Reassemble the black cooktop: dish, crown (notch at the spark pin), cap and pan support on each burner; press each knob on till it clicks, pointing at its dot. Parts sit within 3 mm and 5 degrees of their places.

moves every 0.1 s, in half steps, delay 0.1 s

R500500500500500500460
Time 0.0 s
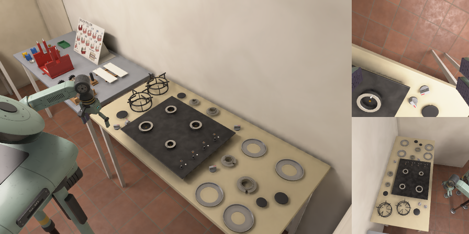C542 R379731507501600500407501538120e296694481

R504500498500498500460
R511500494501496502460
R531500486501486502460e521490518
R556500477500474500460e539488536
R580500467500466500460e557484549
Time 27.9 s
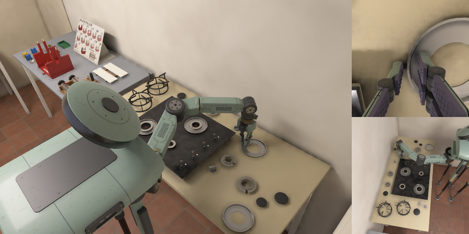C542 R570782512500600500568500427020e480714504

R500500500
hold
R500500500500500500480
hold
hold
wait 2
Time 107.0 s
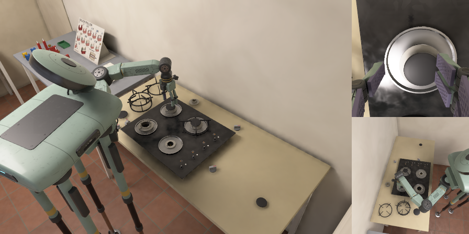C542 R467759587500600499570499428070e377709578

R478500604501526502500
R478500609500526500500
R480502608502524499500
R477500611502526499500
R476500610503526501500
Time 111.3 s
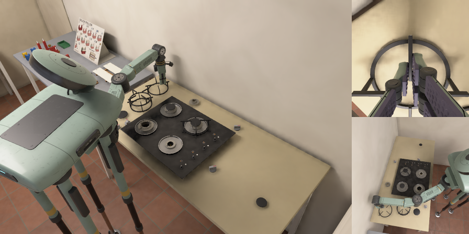C542 R453774654500600500522500403004e400722581

R500486500
R500464500
R501436497
R504416486
R509410470501502502500
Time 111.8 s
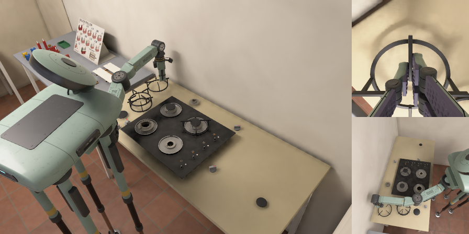C542 R454762653500600500522500403004e402716580

R518416448499506503500
R524426426498508501500
R528448411498508501500
R531472400498510501500
R534490394497510499500
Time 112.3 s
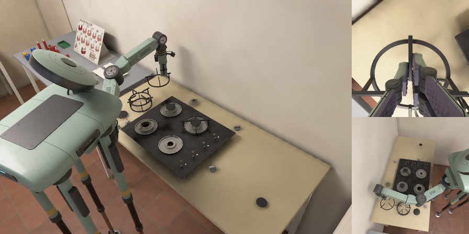C542 R460745633500600501515501401004e392707578

R536496393497510499500
R534498394498510501500e484500499
R537500390498510501500
R538502392497510499500
R536500393497510499500
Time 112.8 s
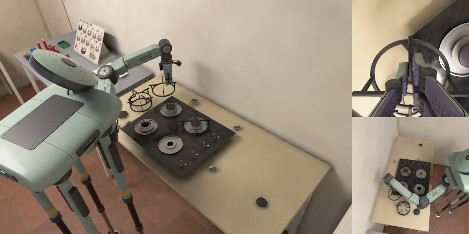C542 R470745603500600501506501400004e386706578

R535500395498510501500
R536502397498510501500
R531510409497508499500
R522524434497506499500
R514542459
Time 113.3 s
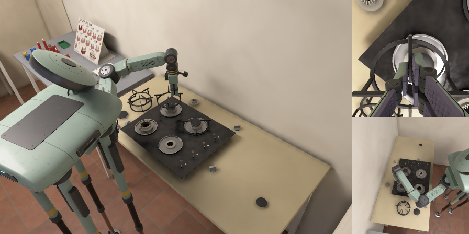C542 R478747578500600501498501400004e390705578

R507554483498502501500
R503548496
R500532500
R500514500
hold
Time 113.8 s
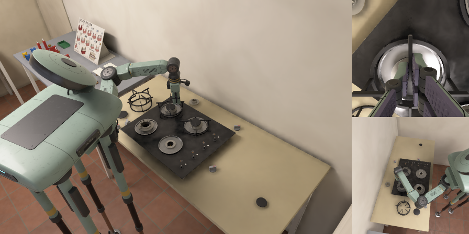C542 R479758576500600500497500400004e390709579

hold
hold
R499502498
R499506498
R499508498
R500510500
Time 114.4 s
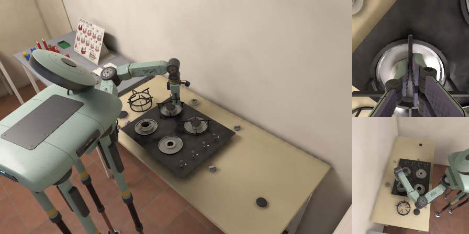C542 R479759576500600500497500400004e389710579

R500510500
R500510500
R500510500
R500510500
R500508500
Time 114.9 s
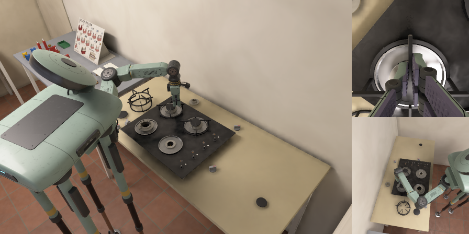C542 R479762576500600500497500400004e389712580

hold
hold
R500502500500500500540
R500500500500500500540
R500498500500500500540
R500494500500500500540
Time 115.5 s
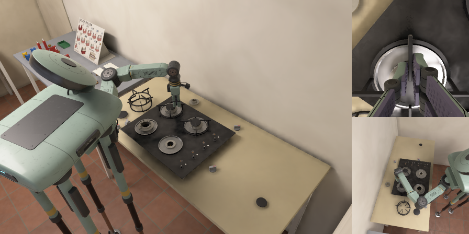C542 R479762576500600500497500400014e389712580

R500486500500500500534
R503478501500502500500
R509470509500512500500
R517470520500522500500
R532482535500538500500
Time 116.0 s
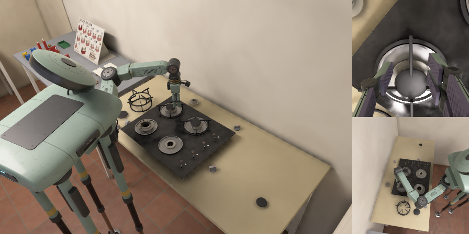C542 R480757577500600500491500400052e392709579

R545494546500552500500
R549500555501560502500
R554500560500566500500
R554504560502566499500
R554510560502564499500
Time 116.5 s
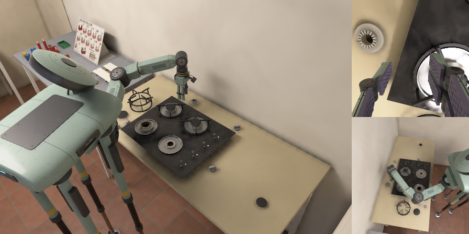C542 R493755591500600499442499419052e407713579

R551526559502562499500
R549544554502558499500
R537556540502544499500
R526560527502530499500
R510544515502514499500
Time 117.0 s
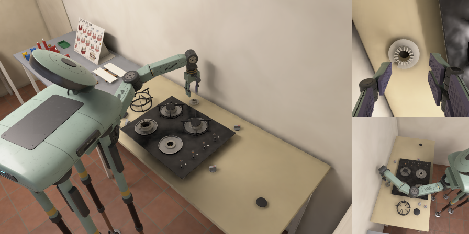C542 R505765604499600499410499457052e421719576

R503524505
R500508500502502499500
hold
hold
hold
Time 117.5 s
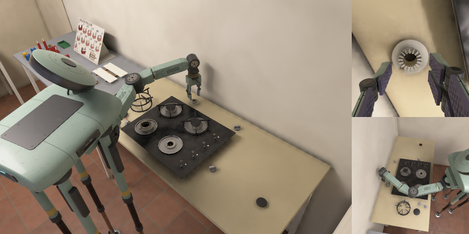C542 R506770605500600500408500461052e421721577

R500504500
R500510500
R499522503
R499530503
R500536500
R500536500
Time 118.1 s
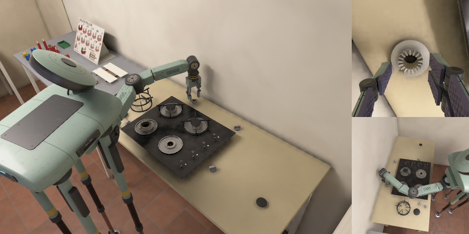C542 R506775606500600500408500461052e421724577

R500524500
R498514501
hold
hold
hold
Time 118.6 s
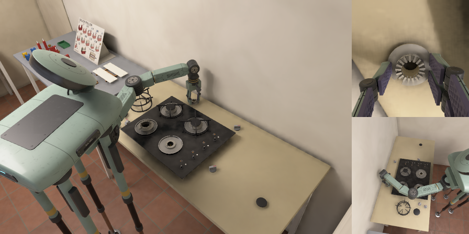C542 R506780606500600500408500461052e420726578

R500500500500500500475
hold
hold
hold
hold
hold
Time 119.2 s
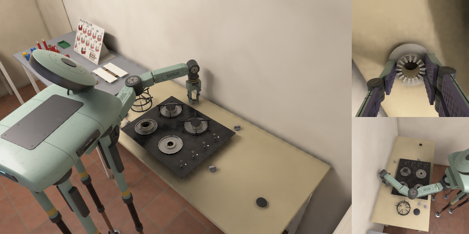C542 R506780606500600500408500461038e420726578

hold
hold
R499496498
R500488496500498500500
R495468487500490500500
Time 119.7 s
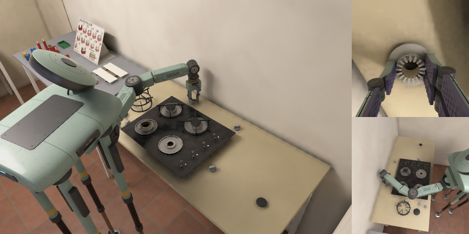C542 R506779606500600500408500461038e420725578

R490444472500480500500
R483426450500466500500
R477418431500452500500
R472420422500444500500
R470426417498440501500e468464499
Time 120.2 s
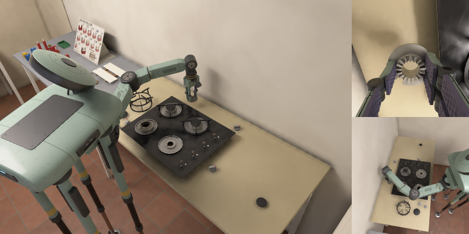C542 R501762593500600501424501435038e412715578

R470444412498438501500
R470470412498438501500
R470488412498436501500
R470496412497436499500
R469500410497436499500
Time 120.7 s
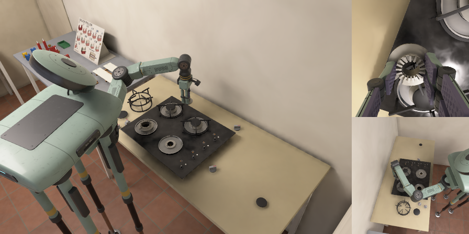C542 R493752570500600501473501404038e404708578

R470500412498438501500
R469500410498436501500
R470500412497436499500
R470500412497436499500e490470489
R469500408498436501500e503490496
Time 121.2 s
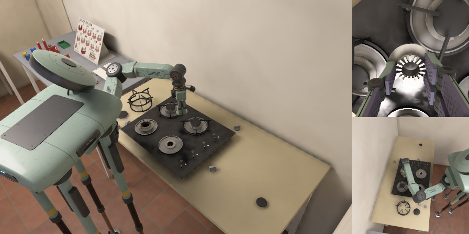C542 R484752546500600501532500405038e399699575

R471500411498438501500e511498499
R470502412500436500500e516504501
R469500410500436500500e525508500
R470500412498438501500e531508499
R471506416498440501500e538508498
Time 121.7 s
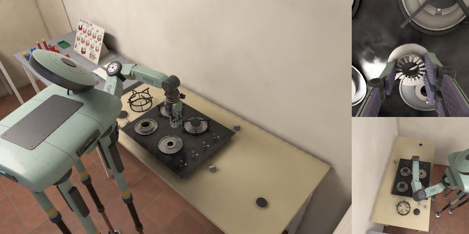C542 R475752522500600501579500439038e404700575

R472518417497440499500e537502494
R478532432499452498500e538514498
R485544454500468500500e533524503
R491542475498482501500e520520503
R497528490498492501500
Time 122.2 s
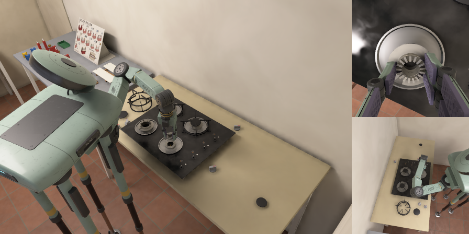C542 R469760504500600501598500478038e413703574

R499514498
R500506500
hold
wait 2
R500500500
R499504498
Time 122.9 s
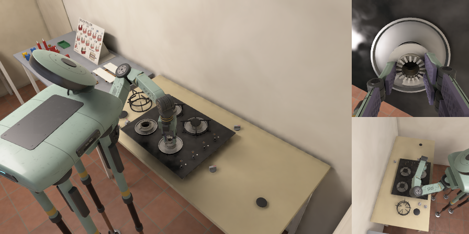C542 R469763503500600500598500480038e413704575

R499508498
R500510500
R500510500
R500510500
R500510500
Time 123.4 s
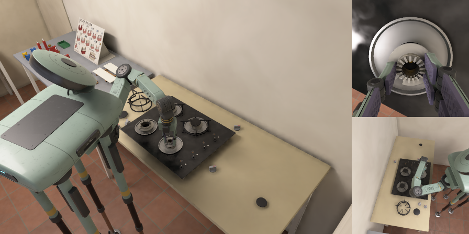C542 R469765503500600500598500480038e414704575

R500510500
R500510500
hold
R500500500
R498500501
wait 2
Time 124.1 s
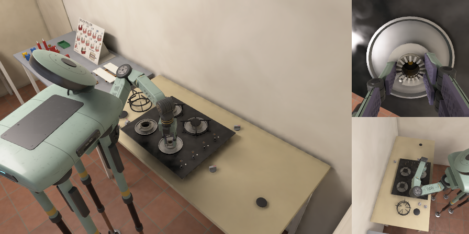C542 R468767503500600500598500480038e414705575

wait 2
R500498500500500500511
hold
R500498500
R500496500
R500492500
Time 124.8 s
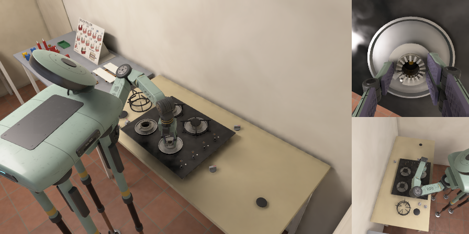C542 R468766503500600500598500480049e414705575

R500484500
R500464500
R500444500
R500436500
R500440500
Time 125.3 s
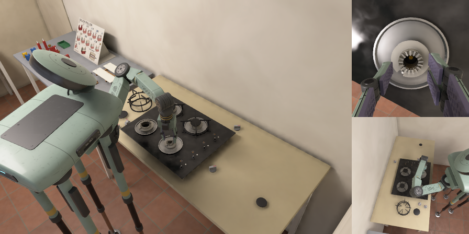C542 R468757503500600500598500480049e412700573

R500456500e500488496
R500478500
R500492500
hold
hold
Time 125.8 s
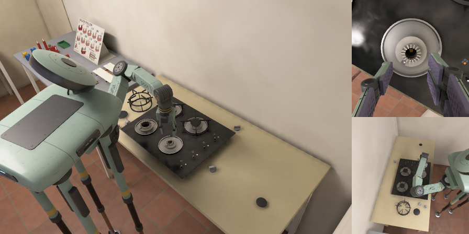C542 R468749503500600500598500480049e412698573

hold
hold
hold
R504500498
hold
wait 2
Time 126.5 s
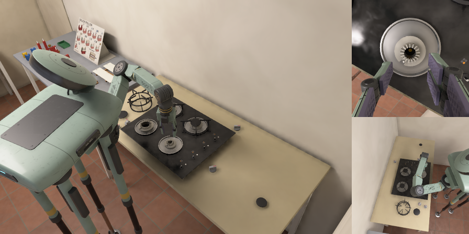C542 R469749503500600500598500480049e412698573

B499500499
B495496491
B486489476
B475481459
R502500495 B467475446
B462472438
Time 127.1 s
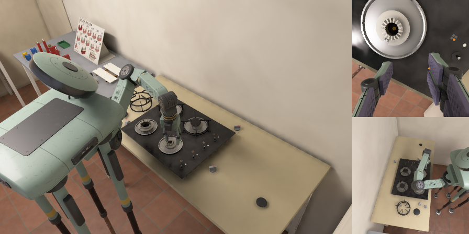C542 R477749480500600500595500469049e428698555

B461472437
B462473438
B467476446
B475481458
B485489476
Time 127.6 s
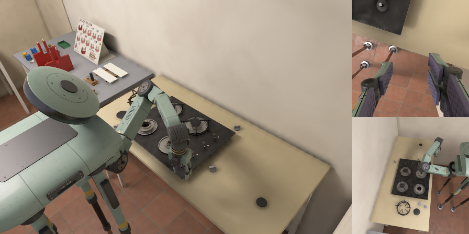C542 R485749432500600501586501450049e453698516

B495497492
hold
hold
hold
hold
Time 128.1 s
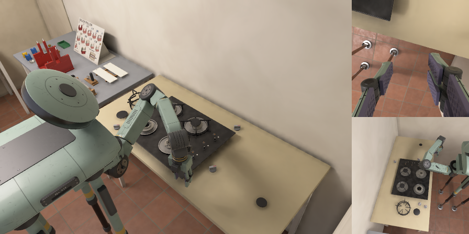C542 R485749429500600500586500449049e454698514

hold
hold
R506500499500500500512
R515500499500502500500
R537500494500504500500
R561500491500504500500
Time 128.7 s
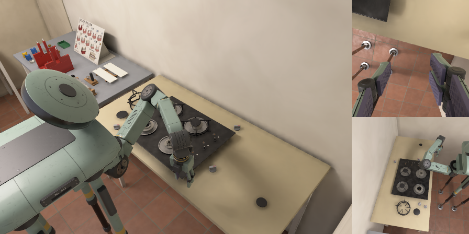C542 R487749429500600500585500448058e455698513

R582500488500506500500
R597500487500508500500
R603500484500510500500e554514460
R603500484499510498500e553516459
R603500486501510497500e549514456
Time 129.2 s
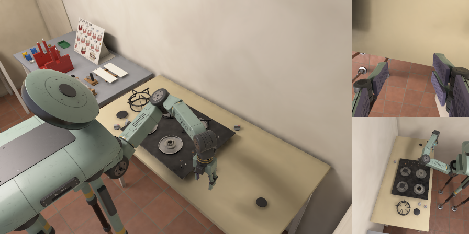C542 R514749425499600500581501441061e470701502

R602500487501508497500
R603502484501508497500
R604502484501510497500
R603510486501510497500
R601522485499508498500
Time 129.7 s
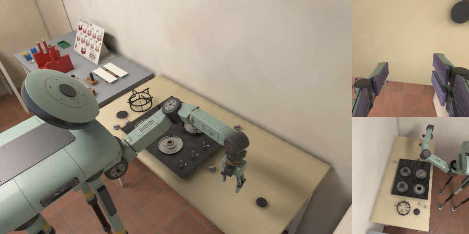C542 R542750421499600501575501434061e483704486

R595538486498508496500
R590552487500508496500
R584560488501508497500
R578562489501506497500
R561562491501504497500
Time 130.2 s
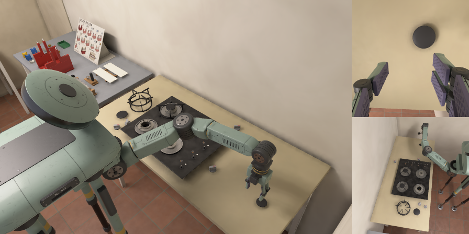C542 R566763417499600500571501429061e493713468

R540556495501504497500
R520538499
R506520499
R500508500499500498500
hold
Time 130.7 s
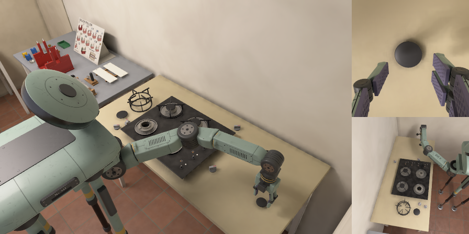C542 R571772416500600501570501428061e495718464

hold
hold
R500502500
R501506502
R501514506
R503520510
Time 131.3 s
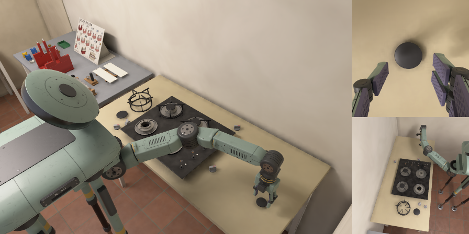C542 R571774417500600500570500428061e495719465

R502526508
R502532504
R501530502
R500526500
R500516500
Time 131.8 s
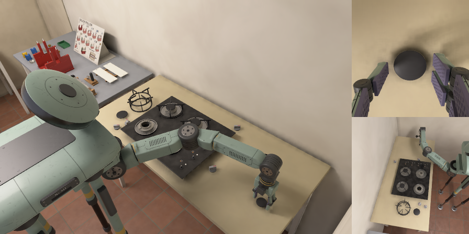C542 R572781418500600500570500428061e495723466

hold
R500502500
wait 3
R500500500500500500475
hold
hold
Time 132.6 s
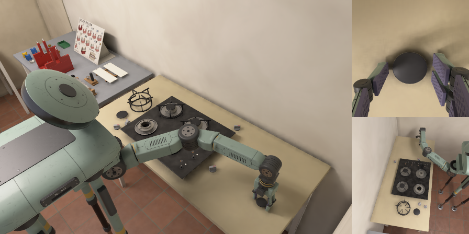C542 R572782418500600500570500428057e495723466

hold
hold
hold
hold
hold
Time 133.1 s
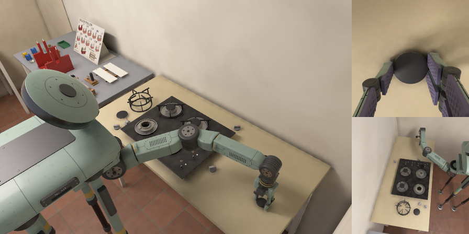C542 R572782418500600500570500428046e495723466

R498496501
R496488502
R488468511
R474444523
R458430536
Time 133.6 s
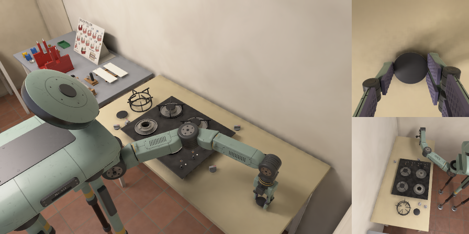C542 R570778420500600500570500428046e494719470

R445428545
R435434552
R429440558
R426458561e447480580
R420476567e441494585
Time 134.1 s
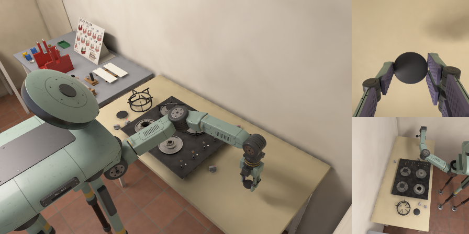C542 R553760433501600500569500428046e481709492

R418492568e435496582
R416498569
R415500570
R417500566
R416502569
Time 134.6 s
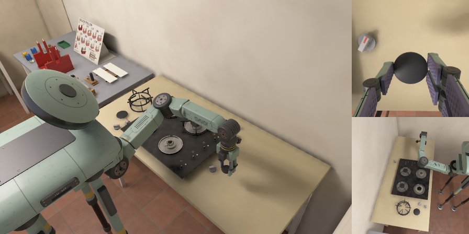C542 R531758452501600500570500428046e461708513

R416502569
R415500570e408516557
R415500570e404516550
R416500569e402514542
R415500570
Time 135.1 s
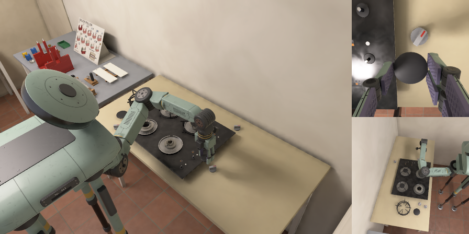C542 R508758470501600500570500428046e436711528

R416500569
R416502569e381488515
R415502570e377486506
R415498567
R421500564e388502493
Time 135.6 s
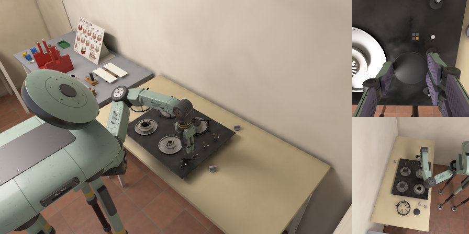C542 R488758488501600500570500428046e410711532

R423504563e389490482
R437508551e414500482
R458512536e444510489
R477514521e470512495
R490510507
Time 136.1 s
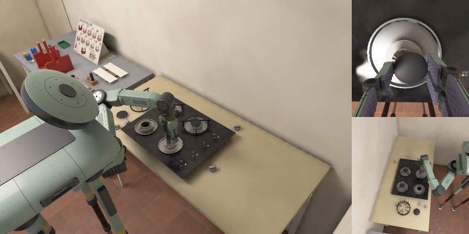C542 R469760503501600500570500428046e383713529

hold
hold
R502500499498500501500
hold
hold
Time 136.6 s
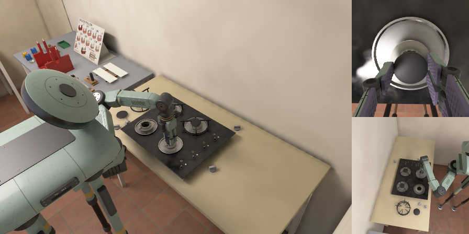C542 R469761503500600500570500428046e383713529

R498502501
R498506501
R500508500
R500508500
R500508500
